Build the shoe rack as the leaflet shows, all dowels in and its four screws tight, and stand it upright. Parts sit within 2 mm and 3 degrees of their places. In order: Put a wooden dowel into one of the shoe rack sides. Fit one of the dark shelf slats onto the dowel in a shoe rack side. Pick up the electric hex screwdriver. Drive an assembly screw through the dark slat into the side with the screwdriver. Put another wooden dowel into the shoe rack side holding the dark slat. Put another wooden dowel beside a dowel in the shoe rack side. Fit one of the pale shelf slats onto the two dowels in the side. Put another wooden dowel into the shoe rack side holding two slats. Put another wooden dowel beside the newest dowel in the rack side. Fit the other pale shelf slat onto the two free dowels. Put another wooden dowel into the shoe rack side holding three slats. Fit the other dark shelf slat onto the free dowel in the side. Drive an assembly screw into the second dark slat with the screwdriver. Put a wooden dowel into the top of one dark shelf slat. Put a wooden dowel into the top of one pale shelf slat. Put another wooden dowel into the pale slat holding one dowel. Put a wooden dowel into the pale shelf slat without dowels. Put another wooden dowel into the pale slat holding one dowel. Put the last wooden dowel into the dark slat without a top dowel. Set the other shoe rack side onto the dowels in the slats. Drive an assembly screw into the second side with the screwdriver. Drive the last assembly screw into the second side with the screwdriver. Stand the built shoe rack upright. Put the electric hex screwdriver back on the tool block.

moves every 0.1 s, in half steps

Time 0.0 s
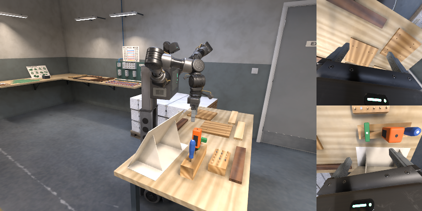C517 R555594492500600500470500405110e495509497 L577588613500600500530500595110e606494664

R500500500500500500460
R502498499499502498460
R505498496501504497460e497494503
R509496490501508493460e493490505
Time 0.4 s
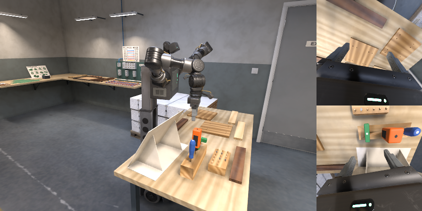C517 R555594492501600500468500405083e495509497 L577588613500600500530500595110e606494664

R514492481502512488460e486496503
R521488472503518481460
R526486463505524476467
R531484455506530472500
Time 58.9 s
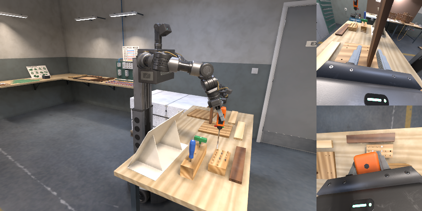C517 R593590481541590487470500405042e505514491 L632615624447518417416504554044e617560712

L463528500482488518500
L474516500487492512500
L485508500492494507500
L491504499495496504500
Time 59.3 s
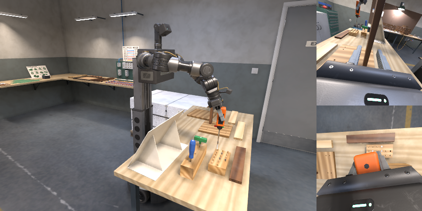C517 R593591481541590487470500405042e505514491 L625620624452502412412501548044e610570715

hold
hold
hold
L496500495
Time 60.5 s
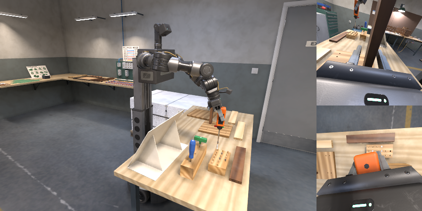C517 R593591481541590487470500405042e505514491 L615620606452500412412500548044e608574708

L478500462
L485500474
L491500484
L494500492
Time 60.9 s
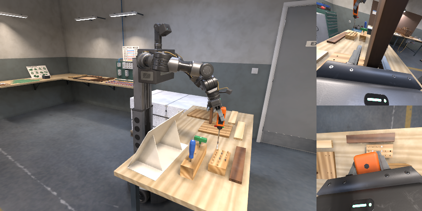C517 R593591481541590487470500405042e505514491 L613620601452500412412500548044e608576705

L496498495
hold
hold
hold
L501500502498500501460
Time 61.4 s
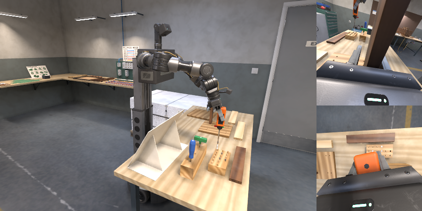C517 R593591481541590487470500405042e505514491 L612620601452500412412500548044e607576705

L501500502498500501460
L500500500500500500460
L498498501500500500469
hold
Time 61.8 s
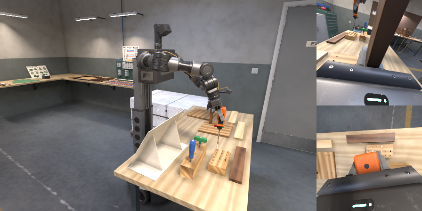C517 R593591481541590487470500405042e505514491 L612620601452500412412500548017e607576704

hold
L500498500
hold
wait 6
R498490501
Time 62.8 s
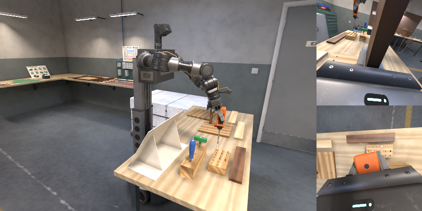C517 R593591481541590487470500405042e505514491 L612620601452500412412500548017e607576704

R498478501
R498458501
R498440501
R499428503
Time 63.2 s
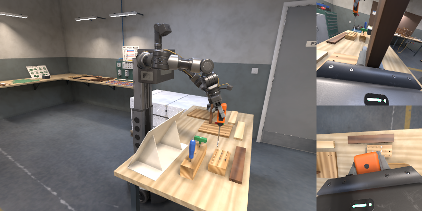C517 R593584481541590487470500405042e504511491 L612620601452500412412500548017e607576704

R501422502e497458503
R500428500e502458506
R500438500e498462505
R498452501
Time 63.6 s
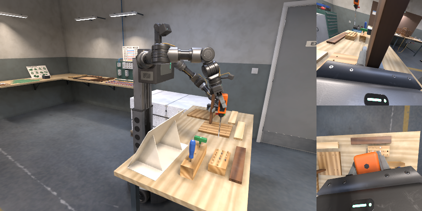C517 R593570481541590487470500405042e504503492 L612620601452500412412500548017e607576704

R499464503
R498480501
hold
R500496500
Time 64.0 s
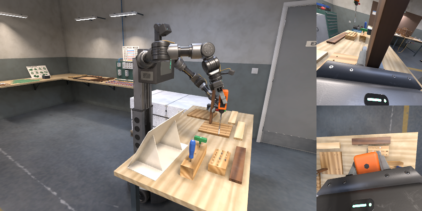C517 R593566481541590487470500405042e504500492 L612620601452500412412500548017e607576704

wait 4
R499496503
hold
hold
hold
L498496501
L498490501
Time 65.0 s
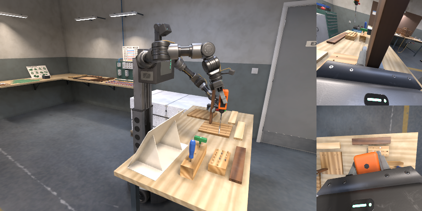C517 R594566481541590487470500405042e504500492 L612620601453500412412500547017e607576705

L500480500498500501500
R496496502 L500468500496500500500
L498456501493500499500e500496515
L496446500490500497500e498498516
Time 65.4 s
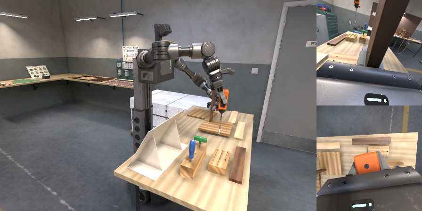C517 R594566481541590487470500405042e504500492 L612615601453499412412499547017e608575707

L492446486490496497500e493506516
L489450468490490497500e487514512
L481460443493480499500e477528503
L476464426495474498500e468536491
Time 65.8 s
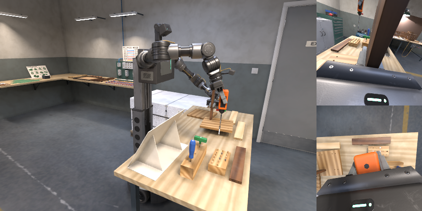C517 R594566481541590487470500405042e504500492 L610607592462497408408501538017e605578710

L471466413495470498500
L469464404496466500500
L469462398494464500500
L467460393494462500500
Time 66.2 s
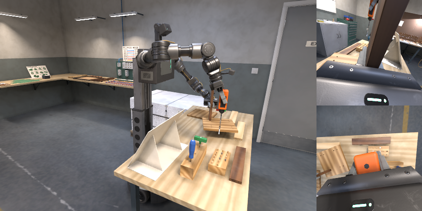C517 R593566481541590487470500405042e504500492 L605601573485497401401501515017e598586704

L466460391495462498500
L465460393497462499500
L472460410500468506500
L480460430505474513500
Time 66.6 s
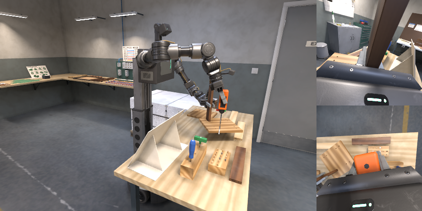C517 R593566480541590487470500405042e504500492 L600594553509499400400498491017e587595688

L494462464513484521500
L504462490518492527500
L512466504519496531500
L513470505519496531500
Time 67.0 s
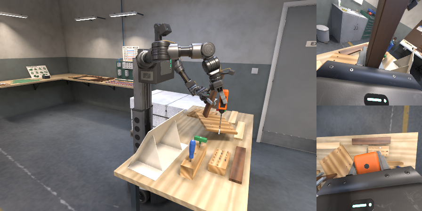C517 R594566481541590487470500405042e504500492 L601589551514517403404478482017e589593681

L513474505519496531500
L512476504517494532500
L512478502517492532500
L510482504518490534500
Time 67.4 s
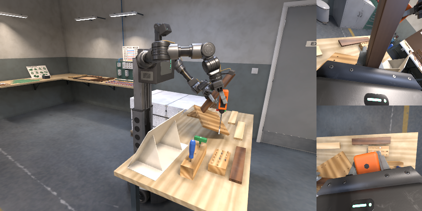C517 R593566481541590487470500405042e504500492 L603585551512535407413459473017e596586677

L511486506519488535500
L511490506516486534500
L510490504516484534500e513472458
L510490504515482537500
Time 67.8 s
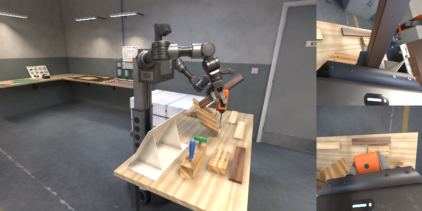C517 R593566481541590487470500405042e504500492 L606584552511550414429443458017e600580670

L510492504513480538500
L509494505511480537500
L509500507511480537500
L509500507511478539500
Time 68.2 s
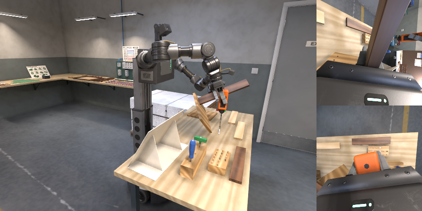C517 R593566481541590487470500405042e504500492 L608584553508558419452431445017e602575664

L509504507510476539500
L509504505507474538500
L509506505505474539500
L508506503503476538500
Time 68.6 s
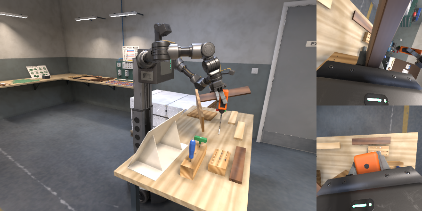C517 R593566481541590487470500405042e504500492 L611586553507564423482425436017e601574660

L509506505501474540500
L509510505500474541500
L509510505500474541500
L509512505497474540500
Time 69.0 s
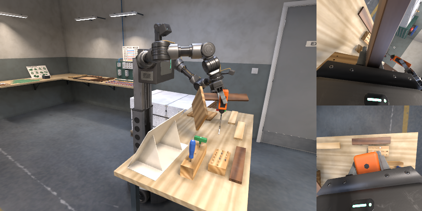C517 R593566481541590487470500405042e504500492 L613589554505565424513424436017e600575659

L508512503494472539500e476524499
L508514503490472539500e471532503
L508516503488472539500
L510518504487474538500
